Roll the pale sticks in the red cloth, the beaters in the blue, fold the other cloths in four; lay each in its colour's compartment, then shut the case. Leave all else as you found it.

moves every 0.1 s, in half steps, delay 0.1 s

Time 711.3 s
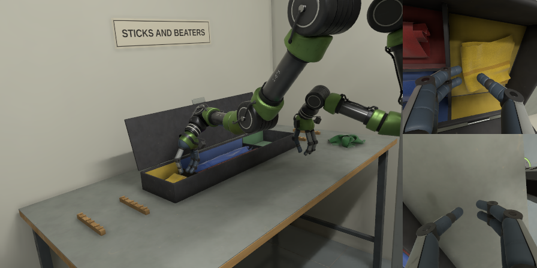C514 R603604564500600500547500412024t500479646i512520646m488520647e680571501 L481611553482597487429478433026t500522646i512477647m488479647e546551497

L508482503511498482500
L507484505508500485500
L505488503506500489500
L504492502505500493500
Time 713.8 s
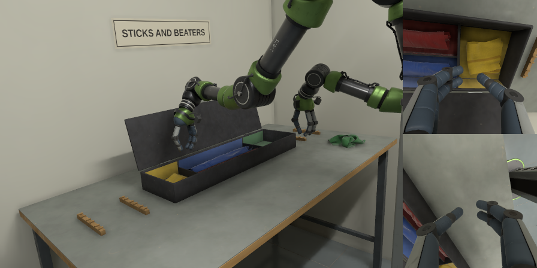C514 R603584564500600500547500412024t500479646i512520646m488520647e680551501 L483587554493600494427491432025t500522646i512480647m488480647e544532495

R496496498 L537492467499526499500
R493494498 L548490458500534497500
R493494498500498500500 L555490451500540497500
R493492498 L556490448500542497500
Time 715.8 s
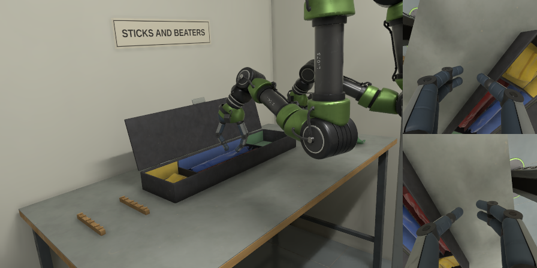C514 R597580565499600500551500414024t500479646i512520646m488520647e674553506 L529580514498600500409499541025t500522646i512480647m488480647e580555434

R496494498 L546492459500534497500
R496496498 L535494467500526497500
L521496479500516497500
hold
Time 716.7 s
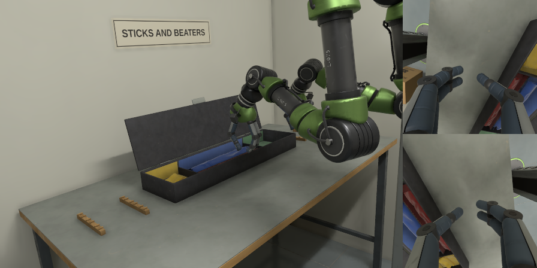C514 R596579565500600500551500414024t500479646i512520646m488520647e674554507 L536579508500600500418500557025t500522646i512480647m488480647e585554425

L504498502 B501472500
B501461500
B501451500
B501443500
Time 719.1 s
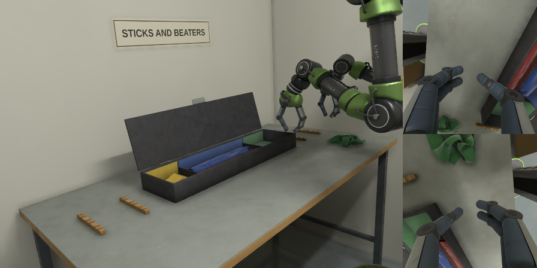C514 R650579617500600499551500414024t500479646i512520646m488520647e727554559 L590579561500600500418500557025t500522646i512480647m488480647e638554478

R508498503500508500500t500491500i500509500m500509500
R519500510500516500500t500483500i500518500m500517500
R534500518500526500500t500476500i500524500m500524500
R544500522500534500500t500479500i500521500m500521500
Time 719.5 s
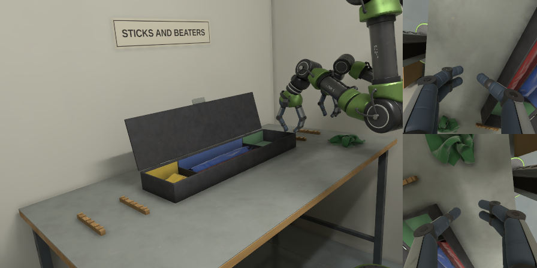C514 R651579618500600499547500412046t500468646i512531647m488530647e727553559 L590579561500600500418500557025t500522646i512480647m488480647e638554478

R549498526500540500500
R552500526500542500500
R554500527501542499500
R554500527501542499500
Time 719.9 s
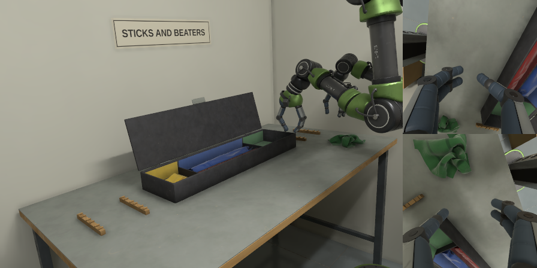C514 R658579622499600499528499404079t500451646i512547647m488547647e728553557 L590579561500600500418500557025t500522646i512480647m488480647e638554478

R552498529501544499500
R552498529501544499500
R552500529501542499500
R552500529501542499500
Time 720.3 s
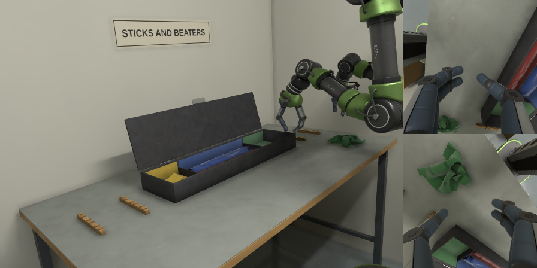C514 R668579628499600500500500400080t500451646i512548647m488548647e727553554 L590579561500600500418500557025t500522646i512480647m488480647e638554478

R552500529500542500500
R551498527500542500500
R552498529500542500500
R554500527500542497500
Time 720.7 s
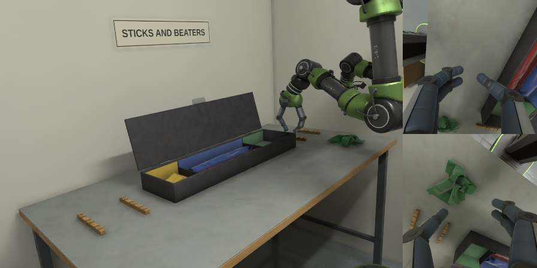C514 R676579632499600500478499402080t500451646i512548647m488548647e724553553 L590579561500600500418500557025t500522646i512480647m488480647e638554478

R554500527500542497500
R552500526500544497500
R551498527501544499500
R551498527501542499500
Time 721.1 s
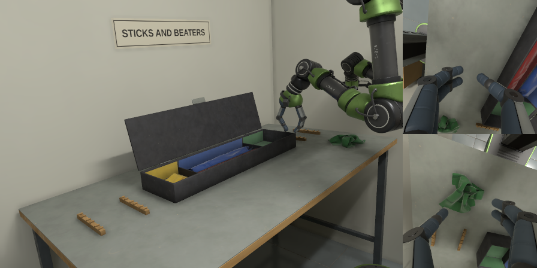C514 R686579638500600500451500413080t500451646i512548647m488548647e720554555 L590579561500600500418500557025t500522646i512480647m488480647e638554478

R544498522500534500500
R534500518500526500500
R519500510500516500500
hold
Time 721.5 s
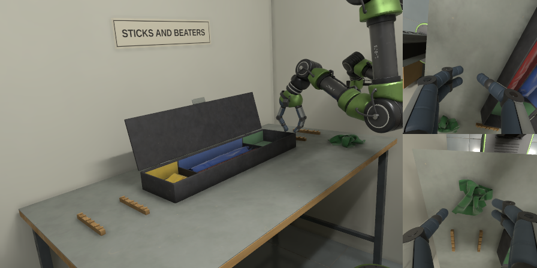C514 R693579642499600500435499424080t500451646i512548647m488548647e717554557 L590579561500600500418500557025t500522646i512480647m488480647e638554478

R503498500
hold
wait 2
R495504494500498500500t500495500i500505500m500505500 L500500497
R485510489497494500500t500487500i500514500m500514500 L499500496
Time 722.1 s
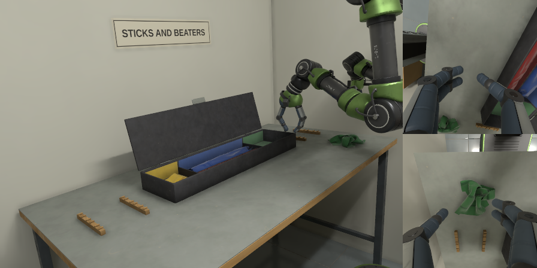C514 R693579642499600500433500425082t500450646i512548647m488548647e717554557 L590579561500600500418500557025t500522646i512480647m488480647e638554478

R473518484496490501500t500486500i500515500m500515500 L496500493500498500500
R463524482494488502500 L493500493500496500500
R457528479494486505500 L493502493
R455530479494486505500i500501500 L493502493500496500500
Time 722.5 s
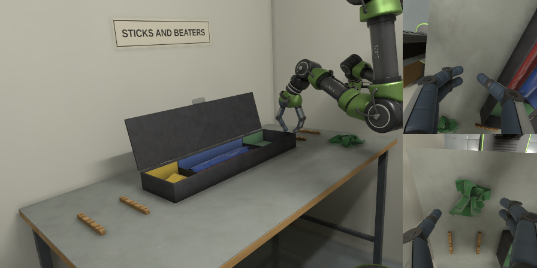C514 R689582640499600498438497422109t500437646i512562647m488562647e718554557 L589579560500600500417500556025t500522646i512480647m488480647e638554477

R455528476494484505500 L494502490
R455528476494484505500 L494500490500496500500
R455528476494484505500 L494502490500496500500
R455528479494486505500 L493502493
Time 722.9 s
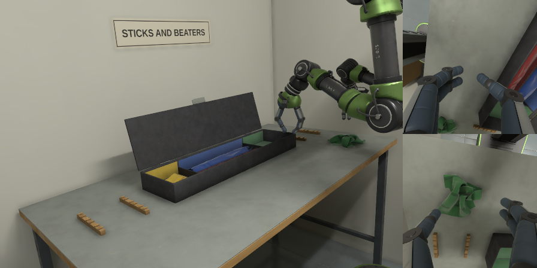C514 R681587636497600494445493417110t500436646i512563647m488563647e720554557 L587579558501600500416501554025t500522646i512480647m488480647e639554477

R455528479494486505500 L493502493501496501500
R455528479494484505500 L493502493
R455530479494484505500 L494500490500496500500
R456530478494486505500 L494502490500496500500
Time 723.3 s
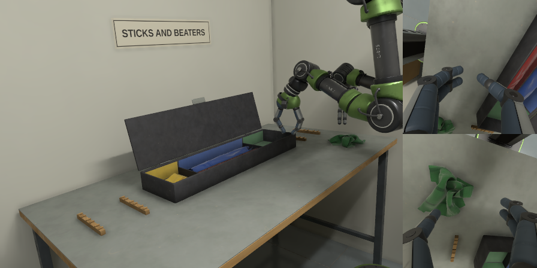C514 R672593632495599489454488412110t500436646i512563647m488563647e720554558 L586580557500600500415500552025t500522646i512480647m488480647e640553477

R457530479494486505500 L494500490500496500500
R461530481496488504500 L493502493500496500500
R470532484496490504500 L493502493
R478534487497492503500 L493502493500496500500
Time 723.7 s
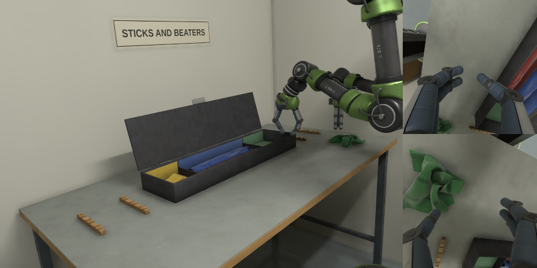C514 R665599629494599486461484409110t500436646i512563647m488563647e720555560 L585580556501600500414500550025t500522646i512480647m488480647e640553477

R486536491 L494502490
R492536494499496501500 L494500490500496500500
R496534496 L494500490500496500500
R500532497 L493500493
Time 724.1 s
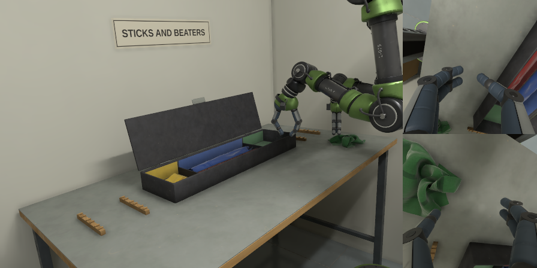C514 R663604628494599484464483408110t500436646i512563647m488563647e721555560 L583581555501600500413500549025t500522646i512480647m488480647e641553477

R501530499 L493502493501496501500
R501532499 L493502493
R501532499 L494502490500496500500
R501530499 L495500491500496500500
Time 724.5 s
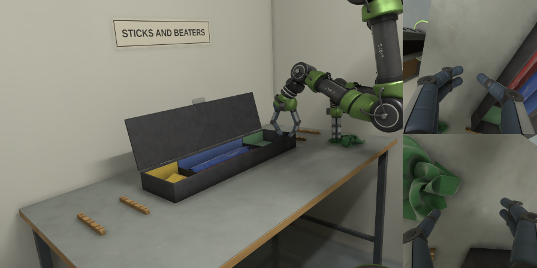C514 R662610628493599484464483408110t500436646i512563647m488563647e721554560 L582581554500600500412500547025t500522646i512480647m488480647e642553476

R501526499 L496500493
R500520500 L496500496
hold
hold
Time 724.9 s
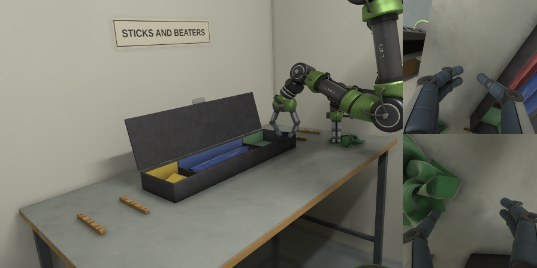C514 R662614628493598484464483408110t500436646i512563647m488563647e721554560 L581581552500600500411500545025t500522646i512480647m488480647e642553476

R501500499 L500500497
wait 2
R501502499
R501504499
R501510499
